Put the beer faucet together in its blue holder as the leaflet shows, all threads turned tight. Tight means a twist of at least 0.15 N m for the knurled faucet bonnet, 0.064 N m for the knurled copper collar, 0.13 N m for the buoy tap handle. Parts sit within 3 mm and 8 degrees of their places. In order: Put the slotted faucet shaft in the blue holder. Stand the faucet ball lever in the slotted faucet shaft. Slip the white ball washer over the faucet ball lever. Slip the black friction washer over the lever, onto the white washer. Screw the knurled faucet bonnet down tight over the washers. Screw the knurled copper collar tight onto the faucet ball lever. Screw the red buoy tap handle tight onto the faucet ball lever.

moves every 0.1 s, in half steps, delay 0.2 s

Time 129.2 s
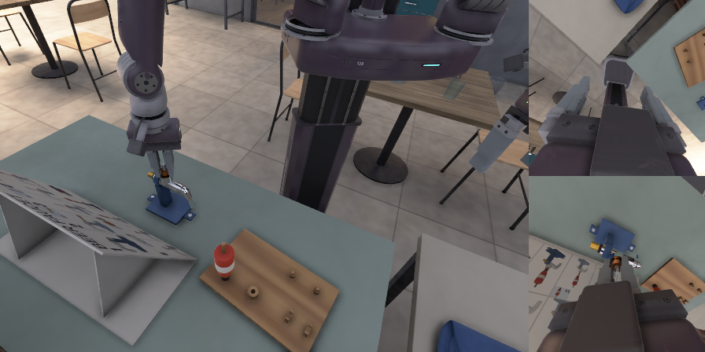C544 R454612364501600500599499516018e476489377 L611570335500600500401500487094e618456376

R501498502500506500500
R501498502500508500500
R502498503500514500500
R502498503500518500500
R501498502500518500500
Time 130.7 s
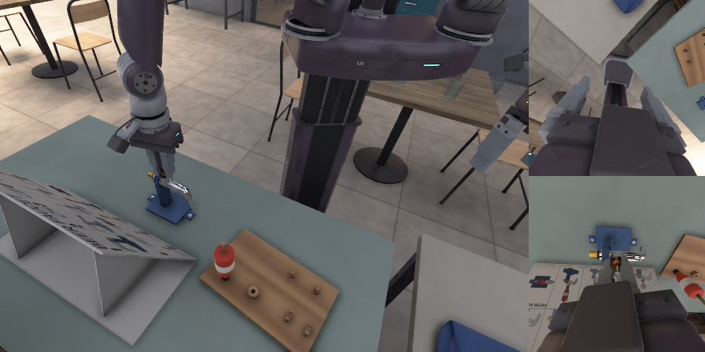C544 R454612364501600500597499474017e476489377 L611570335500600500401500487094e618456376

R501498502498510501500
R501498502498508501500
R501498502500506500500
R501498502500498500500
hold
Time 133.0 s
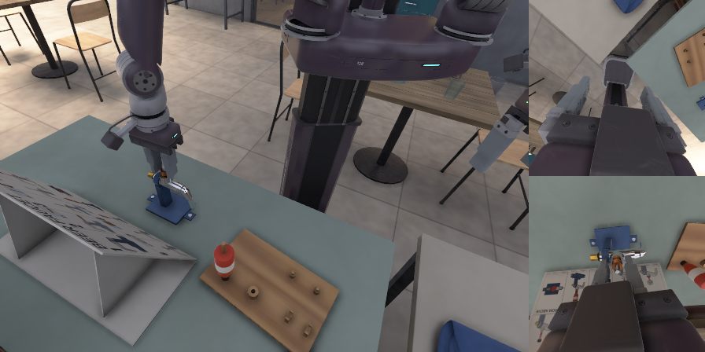C544 R455609364501600501593499463033e476487378 L611570335500600500401500487094e618456376

R514444488500470500500
R523456477500448500504
R531478464500428500500
R538498457500412500503
R542508452500402500500
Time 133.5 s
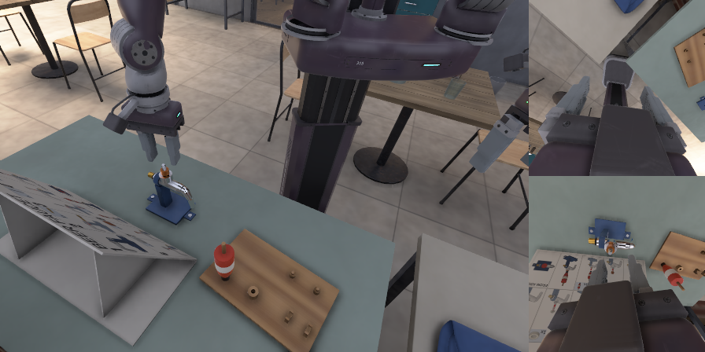C544 R459598359500600500600500498040e483478376 L612570335500600500401500487094e618456376

R542508452500402500504
R542508452499402498500
R544508450499400498504
R544508450500400500500
R542508452500400500503
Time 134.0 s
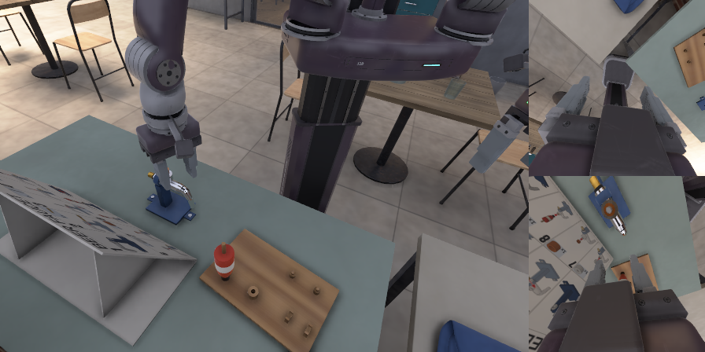C544 R470600345500600501562499578051e490480367 L611570335500600500401500487094e618456376

R542508452499400498500
R542508452499400498504
R542508452497400499500
R543508453498402501500
R542508452500404500500
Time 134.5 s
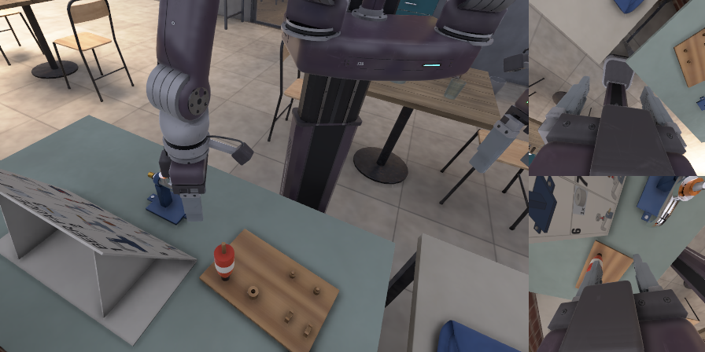C544 R481603332500600501474499597058e497484358 L611570335500600500401500487094e618456376

R542508452500408500500
R538506457499422498500
R534504465499440498503
R523504477497464499500
R515502487498484501500
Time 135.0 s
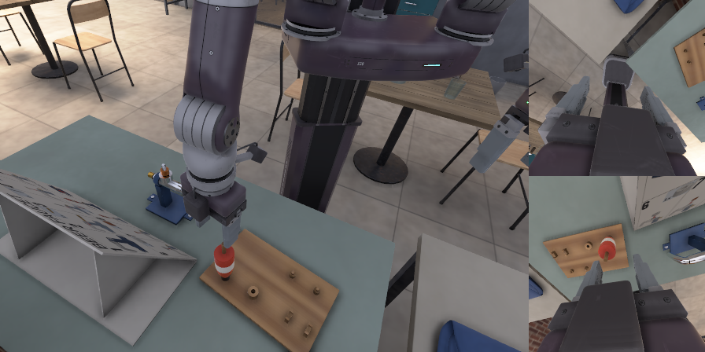C544 R491606319500600501415500552059e505488351 L611570335500600500401500487094e618456376

R508498494
hold
hold
hold
hold
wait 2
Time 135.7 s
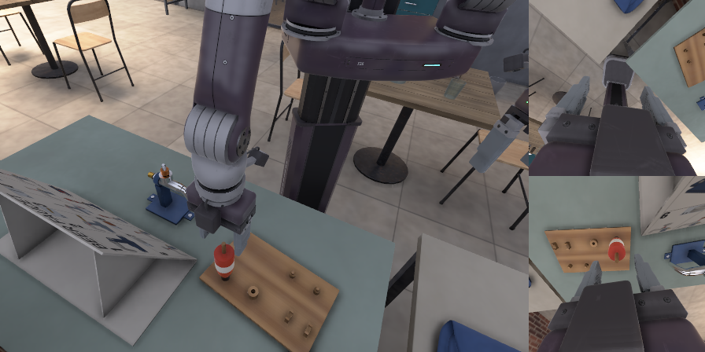C544 R492606317500600500411500546061e506489350 L611570335500600500401500487094e618456376

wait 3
R501512502
R501526502502500499487
R502546503
R502558503500500500491
R502560503
R503552501
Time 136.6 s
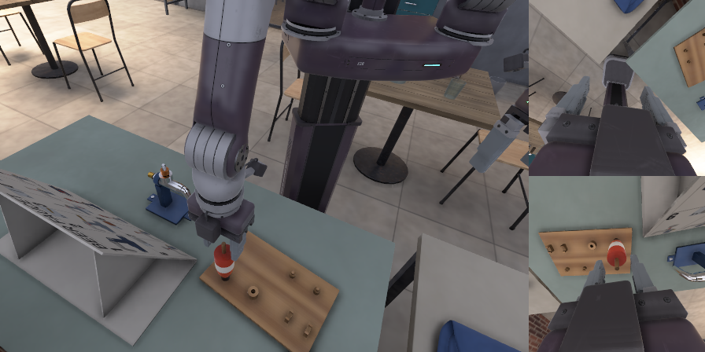C544 R492616317500600502411500546047e505497347 L611570335500600500401500487094e618456376

R501534502
R501516502
R502504503
R502500503
hold
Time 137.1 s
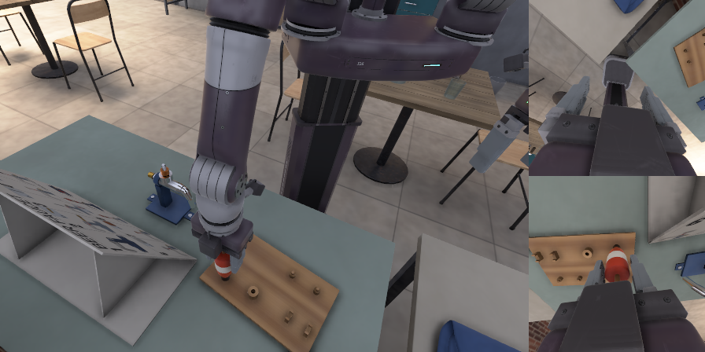C544 R492624317500600501411500546047e504504345 L611570335500600500401500487094e618456376

R501498502500500500460
R501498502500500500460
R501498502500500500462
hold
hold
hold
